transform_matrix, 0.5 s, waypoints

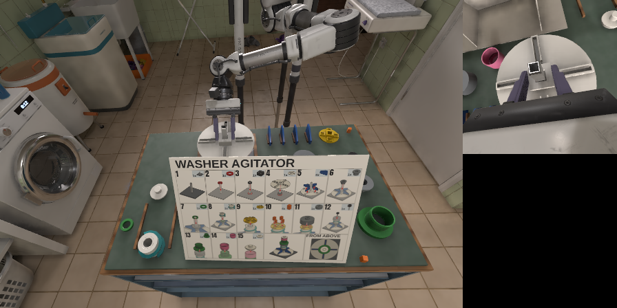R 731 -221 114, 71 0 -70, -1 -100 0, 43. Base. Camera 1216 -167 627, -62 -5 -78, 0 100 -7
matrix: 0.703 -0.007 0.711 0.731 -0.007 -1.000 -0.002 -0.221 0.711 -0.003 -0.703 0.114; gripper: 0.043
base: 0.000 0.000 0.000

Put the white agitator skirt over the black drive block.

matrix: 0.703 -0.006 0.711 0.731 -0.007 -1.000 -0.002 -0.220 0.711 -0.004 -0.703 0.061; gripper: 0.033
